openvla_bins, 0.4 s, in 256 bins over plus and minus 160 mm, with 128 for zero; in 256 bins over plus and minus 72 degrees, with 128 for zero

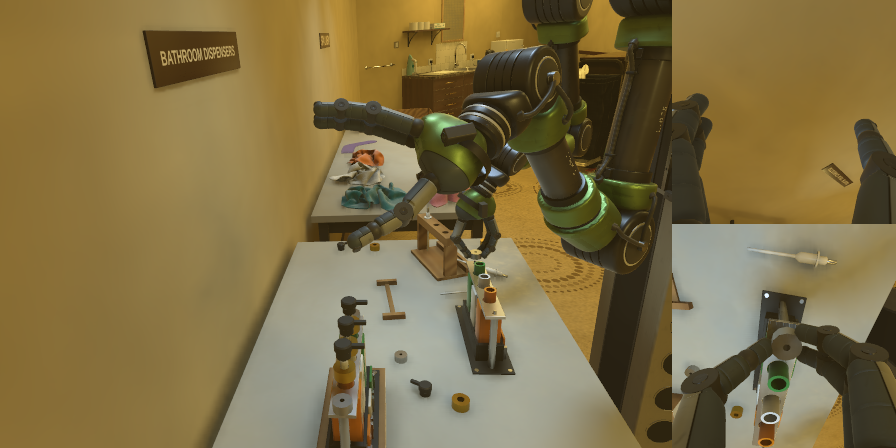R 327 64 1098, 10 92 37, 98 -15 12, 18, tips 0 -18 145, 12 18 146, -12 18 146. L 8 -53 484, -97 21 -12, 24 91 -35, 126, tips 0 75 145, 12 -74 147, -12 -74 147. Base. Camera 653, -7 -93 -37

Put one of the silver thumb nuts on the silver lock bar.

129 135 131 128 128 128 8 128 128 128 128 128 128 128 128 128 128 128 128 128 128 128 255 128 128 128 128 128 128 128 128 128 128 128 128
